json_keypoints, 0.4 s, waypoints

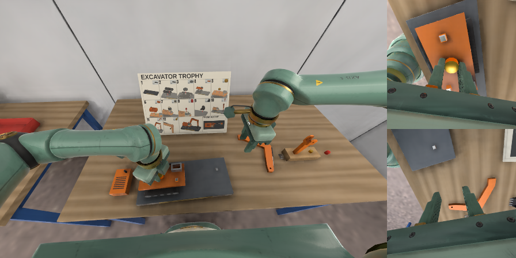R 372 -198 179, 0 0 -100, 100 0 0, 42. L 309 106 100, 0 0 -100, 90 -44 0, 25. Base. Camera 139 -5 556, 63 -3 -78, -5 -100 0
{"right": {"points": [371.7, -198.0, 298.9, 341.2, -198.3, 178.8, 402.9, -198.3, 179.0]}, "left": {"points": [308.9, 105.7, 219.6, 328.8, 95.7, 99.5, 288.2, 115.5, 99.6]}, "base": [0.0, 0.0, 0.000]}

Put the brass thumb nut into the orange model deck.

{"right": {"points": [371.9, -197.7, 298.9, 341.4, -198.0, 178.8, 403.1, -198.0, 179.0]}, "left": {"points": [309.4, 106.6, 218.2, 336.0, 93.3, 98.1, 282.0, 119.7, 98.3]}, "base": [-0.1, 0.0, 0.000]}
